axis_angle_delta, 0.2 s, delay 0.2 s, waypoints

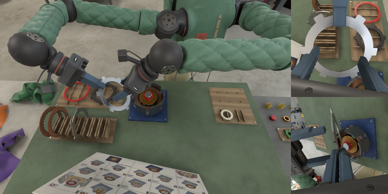R 496 -631 256, 22 67 -71, -22 -67 -71, 3. L 516 -567 236, -22 -67 -71, -88 44 -15, 69. Camera 838 -536 629, -56 10 -82, 24 97 -5

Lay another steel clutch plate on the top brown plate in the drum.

right position: 0.0 -0.1 0.0; rotation: 0.87 -0.02 -0.50 0.1; gripper: 0.0
left position: -0.3 -1.3 -1.2; rotation: 0.97 -0.23 -0.13 0.8
